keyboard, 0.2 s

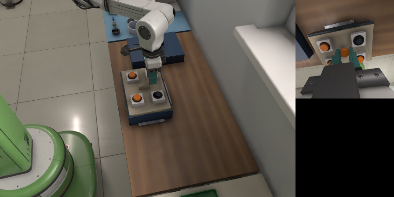R 0 705 653, 0 100 0, 19 0 -98, 25. Base. Camera 832, -2 78 62, 100 2 0

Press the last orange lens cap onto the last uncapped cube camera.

> d13 f4 s27 x25
